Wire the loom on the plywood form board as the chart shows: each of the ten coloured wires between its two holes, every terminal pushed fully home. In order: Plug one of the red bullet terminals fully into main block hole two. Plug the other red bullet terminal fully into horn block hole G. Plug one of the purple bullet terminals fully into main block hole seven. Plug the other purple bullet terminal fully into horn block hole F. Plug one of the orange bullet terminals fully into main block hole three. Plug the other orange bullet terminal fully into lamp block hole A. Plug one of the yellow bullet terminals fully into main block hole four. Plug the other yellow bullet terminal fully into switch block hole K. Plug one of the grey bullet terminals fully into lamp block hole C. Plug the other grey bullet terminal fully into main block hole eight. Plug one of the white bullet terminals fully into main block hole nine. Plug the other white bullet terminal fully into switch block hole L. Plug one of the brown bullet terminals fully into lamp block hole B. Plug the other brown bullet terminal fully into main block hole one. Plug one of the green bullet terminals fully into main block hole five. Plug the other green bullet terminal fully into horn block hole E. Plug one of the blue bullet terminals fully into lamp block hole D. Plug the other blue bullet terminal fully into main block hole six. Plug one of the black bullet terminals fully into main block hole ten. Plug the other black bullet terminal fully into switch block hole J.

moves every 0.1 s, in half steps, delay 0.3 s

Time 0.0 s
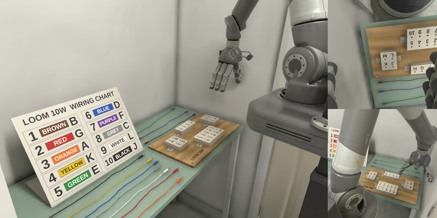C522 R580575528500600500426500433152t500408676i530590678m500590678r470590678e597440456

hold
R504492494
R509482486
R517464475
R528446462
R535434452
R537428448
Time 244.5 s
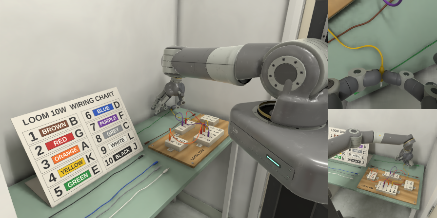C522 R510624555486598515405491471001t500486658i530595676m500510661r470595676e513536448

R500502498500500500500t500505496m500494497
hold
Rr500501500
R502500500t500504497
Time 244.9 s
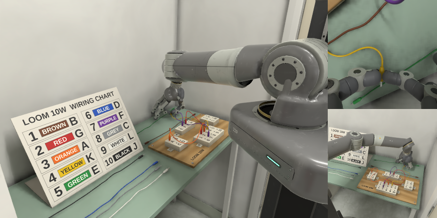C522 R510628555486598516405491472001t500486658i530594676m500510661r470594677e513538448

R506500506i500502499m500495498r500502499
R511502515502500500500i500505498m500496498r500504498
R521504525504500500500t500503498i500507497m500497499r500507497
R526504534504500502500i500509496r500509496
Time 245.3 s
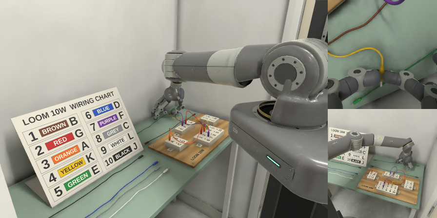C522 R510629555486598516405491472001t500486658i530594676m500510661r470595676e514538449

R528502538504498502500i500508495r500509495
R528504538506498500500i500507496r500507496
R522508527i500506497r500505497
R513512517i500504498r500504498
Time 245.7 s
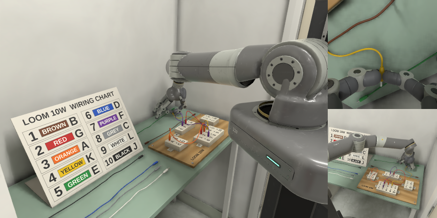C522 R515629562486597518405491471001t500486658i530602673m500510661r470602673e522540454

R506512508502500502500
R502510504
Ri500501499r500501499
R500502500
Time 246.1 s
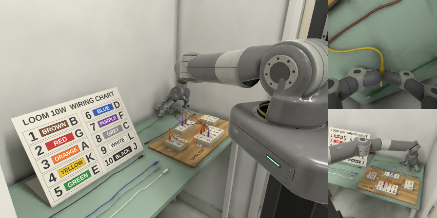C522 R519631567485597520405492471001t500486658i530609669m500510661r470609669e529542457

hold
hold
hold
hold
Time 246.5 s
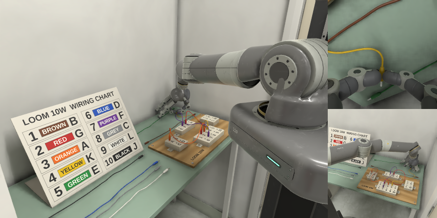C522 R519633567485597521405491470001t500486658i530609668m500510661r470610668e530542457

Rt500502499m500498499
Rt500501500m500499500
Rt500499500m500501500
Rt500498500m500502500
Rt500496500m500504500
Rt500493500i500503498m500508500r500503498
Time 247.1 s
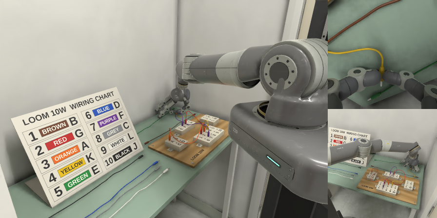C522 R519633567485597521405491470001t500486658i530610668m500510661r470611668e530542457

Rt500495499i500509494m500507499r500508494
Rt500497500i500511492r500511492
Ri500510492r500510492
Ri500507494r500507494
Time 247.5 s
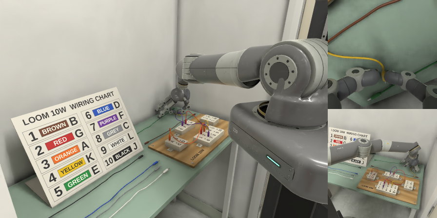C522 R519633567485597521405491470011t500481658i530611667m500516661r470612667e530542457

R500498498
R500492498
R500484500
R502474498i500501499
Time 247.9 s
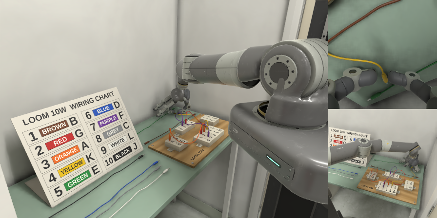C522 R519633567485597521405491470016t500479658i530623659m500519660r470623658e529542457

R504464496
R508456492
R511454491e474478493
R508464492
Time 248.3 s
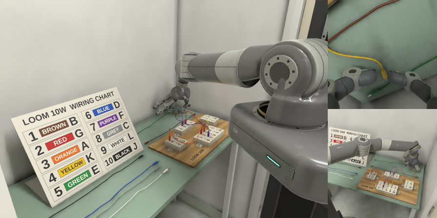C522 R519628567485597521405491470016t500479658i530624657m500519660r470624657e526539456

R504476496
R504488498
hold
hold
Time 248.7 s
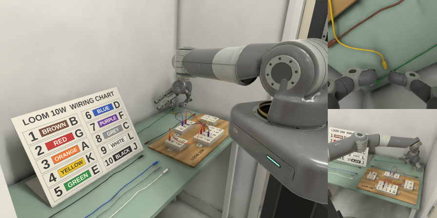C522 R521620566484597521405491470016t500479658i530624657m500519660r470624657e522535454

hold
hold
Re500486500
Re502474502
Re506472506
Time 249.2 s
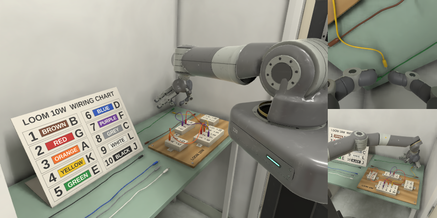C522 R521619565485597521405491470016t500479658i530624657m500519660r470624657e522534454

Re508474506
Re508476506
Re508472504
R504492494498492498500t500501499i500499501m500498499
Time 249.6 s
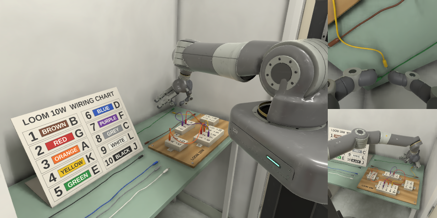C522 R521619565485597521405491471016t500479658i530625657m500519660r470624657e523529456

R517478487494478498500t500503498i500494505m500495497r500494505
R525470481490466495500t500501499i500500501m500498499r500501500
R527468480488464495500t500502499i500496503m500497499r500496503
R525470477488464495500t500502499i500492506m500498499r500492506
